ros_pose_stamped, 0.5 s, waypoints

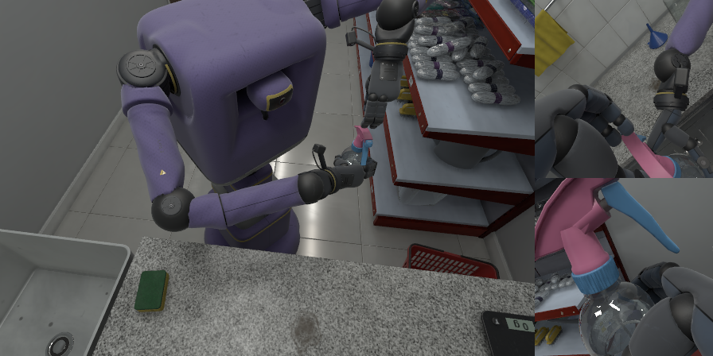R 416 103 182, -53 71 -47, 80 61 2, 58, tips 17 5 106, 26 79 107, 7 79 107. L 414 103 342, 1 2 -100, -71 71 1, 37, tips 17 -14 105, 26 -67 106, 7 -67 106. Camera 671 -374 774, -48 35 -80, 61 79 -1
right_pose: {position: {x: 0.4156, y: 0.1031, z: 0.1818}, orientation: {x: -0.375, y: -0.769, z: -0.237, w: 0.459}}
right_gripper: {position: 0.0584}
right_thumb: {thumb_x: 0.0172, thumb_y: 0.0046, thumb_z: 0.1057}
right_index: {index_x: 0.0263, index_y: 0.0786, index_z: 0.1066}
right_middle: {middle_x: 0.0072, middle_y: 0.0786, middle_z: 0.1066}
left_pose: {position: {x: 0.4144, y: 0.1033, z: 0.3420}, orientation: {x: -0.382, y: 0.924, z: 0.006, w: 0.006}}
left_gripper: {position: 0.0370}
left_thumb: {thumb_x: 0.0169, thumb_y: -0.0141, thumb_z: 0.1053}
left_index: {index_x: 0.0263, index_y: -0.0668, index_z: 0.1063}
left_middle: {middle_x: 0.0072, middle_y: -0.0668, middle_z: 0.1063}

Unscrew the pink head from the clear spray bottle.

right_pose: {position: {x: 0.4135, y: 0.1029, z: 0.1815}, orientation: {x: -0.257, y: -0.820, z: -0.166, w: 0.484}}
right_gripper: {position: 0.0434}
right_thumb: {thumb_x: 0.0201, thumb_y: 0.0438, thumb_z: 0.0976}
right_index: {index_x: 0.0263, index_y: 0.0489, index_z: 0.0997}
right_middle: {middle_x: 0.0072, middle_y: 0.0620, middle_z: 0.1047}
left_pose: {position: {x: 0.4151, y: 0.1036, z: 0.3405}, orientation: {x: 0.019, y: 1.000, z: 0.005, w: 0.006}}
left_gripper: {position: 0.0368}
left_thumb: {thumb_x: 0.0168, thumb_y: -0.0143, thumb_z: 0.1053}
left_index: {index_x: 0.0263, index_y: -0.0664, index_z: 0.1062}
left_middle: {middle_x: 0.0072, middle_y: -0.0671, middle_z: 0.1063}
